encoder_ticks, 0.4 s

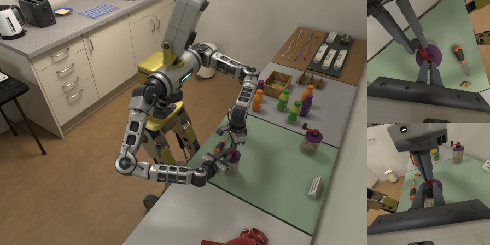R joints 26 57 -40 100 -45 55 -84, 420 -139 161, 11 96 -24, 99 -11 0, 20. L joints 86 -2 -88 77 -95 91 -58, 426 -83 165, 0 0 -100, -70 71 0, 8. Torso joints 396. Base. Camera 701 -888 1079, -41 61 -68, 83 56 0
2345,2696,1591,3183,1532,2670,1087,20,3024,2031,1050,2921,969,3087,1394,8,396,0,0,2048

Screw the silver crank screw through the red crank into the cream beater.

2345,2696,1592,3183,1532,2670,1087,20,3034,2032,1035,2922,983,3073,795,0,396,0,0,2048
